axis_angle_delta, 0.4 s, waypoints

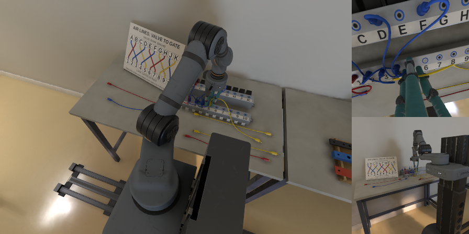R -18 -545 61, 0 1 -100, -86 -51 -1, 27. Base. Camera -36 100 801, 19 -54 -82, -95 -32 0

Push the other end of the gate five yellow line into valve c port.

position: -0.1 0.4 3.7; rotation: 0.56 -0.51 -0.65 0.1; gripper: 3.0
base: 0.0 0.0 0.0
